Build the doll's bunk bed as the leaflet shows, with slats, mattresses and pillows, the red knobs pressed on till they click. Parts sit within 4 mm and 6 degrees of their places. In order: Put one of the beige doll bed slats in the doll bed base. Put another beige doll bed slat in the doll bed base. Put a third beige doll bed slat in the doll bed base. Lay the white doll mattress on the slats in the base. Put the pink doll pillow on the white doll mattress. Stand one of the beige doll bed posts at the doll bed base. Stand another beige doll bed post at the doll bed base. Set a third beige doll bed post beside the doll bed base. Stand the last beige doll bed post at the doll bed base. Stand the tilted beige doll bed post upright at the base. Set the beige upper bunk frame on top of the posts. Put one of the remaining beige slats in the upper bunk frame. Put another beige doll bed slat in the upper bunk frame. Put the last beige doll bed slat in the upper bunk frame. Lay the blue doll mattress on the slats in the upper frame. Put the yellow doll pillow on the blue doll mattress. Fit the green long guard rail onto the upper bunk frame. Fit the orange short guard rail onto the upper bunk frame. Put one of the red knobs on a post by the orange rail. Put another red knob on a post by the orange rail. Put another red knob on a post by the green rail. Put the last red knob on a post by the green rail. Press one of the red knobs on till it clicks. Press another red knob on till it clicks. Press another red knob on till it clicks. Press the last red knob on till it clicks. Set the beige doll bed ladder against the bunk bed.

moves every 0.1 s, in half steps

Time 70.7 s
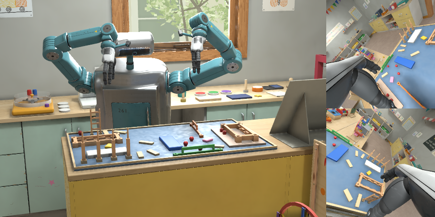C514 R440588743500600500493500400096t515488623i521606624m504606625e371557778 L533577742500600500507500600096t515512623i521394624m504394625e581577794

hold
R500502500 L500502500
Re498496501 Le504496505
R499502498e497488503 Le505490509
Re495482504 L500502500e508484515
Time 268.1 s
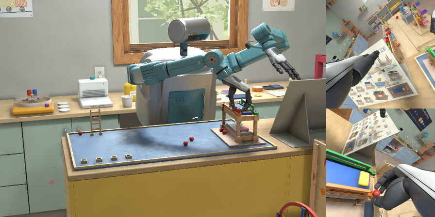C514 R572609687498600501595502468019t515529625i524562626m506562625e486579721 L619589730500600500441500581030t555396575i527357597m504347602e640558812

hold
Rt500499500
Ri500502500
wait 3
R500498500
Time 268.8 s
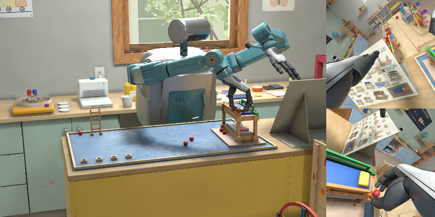C514 R572609687498600501595502468025t515527625i524567626m507567625e486579721 L619589730500600500441500581030t555396575i527357597m504347602e640558812

hold
R500496500
R500492500
R498482501
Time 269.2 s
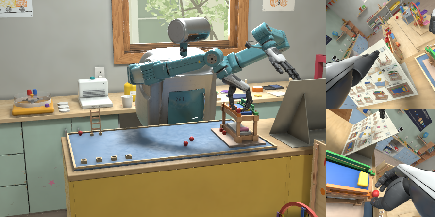C514 R572608687498600501595502468025t515527625i524567626m507567625e487578721 L619589730500600500441500581030t555396575i527357597m504347602e640558812

R490472504e493482501
R476464506e477476499
R454474511500498500500t500499500i500501500m500501500
R429500520500496500500
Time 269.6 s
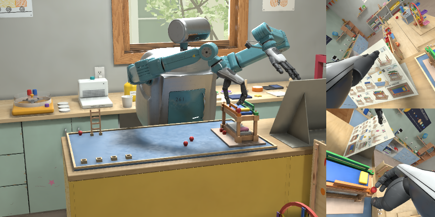C514 R565602689498600500595502469026t515527625i524567626m507567625e481575720 L619589730500600500441500581030t555396575i527357597m504347602e640558812

R415530524502496499500m500501500
R411550525502496499500
R412562524502494499500
R415566524500494500500e399536506
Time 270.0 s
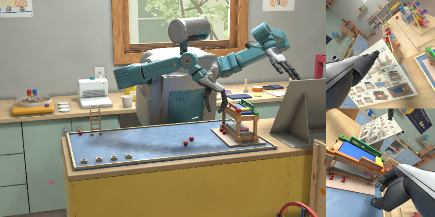C514 R547613694499600500596501472027t515526625i524568626m507568625e459582718 L619589730500600500441500581030t555396575i527357597m504347602e640558812

R415570524500494500500e401532515
R418572525502496499500
R425574521502496499500
R435574517
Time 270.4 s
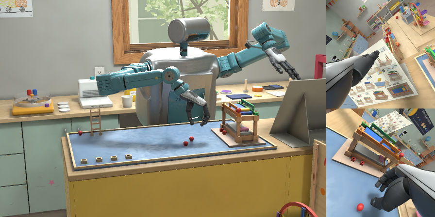C514 R530628699500600499597500475027t515526625i524568626m507568625e440589722 L619589730500600500441500581030t555396575i527357597m504347602e640558812

R455564513501496502500 L502500499
R477548507
R493528501
R500514500
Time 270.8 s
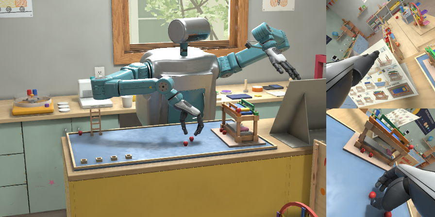C514 R525637700500600500597500477027t515526625i524568626m507568625e433594725 L619589730500600500441500581030t555396575i527357597m504347602e640558812

hold
hold
R500498500
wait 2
Re496488501
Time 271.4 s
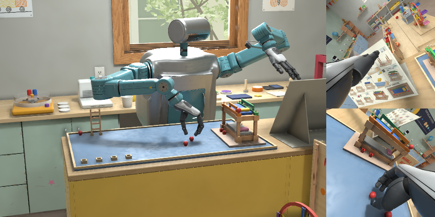C514 R526637701500600500597500477027t515526625i524568626m507568625e433594725 L619589730500600500441500581030t555396575i527357597m504347602e640558812

Re496472501
Re500462500
Re497458503
Re500460503
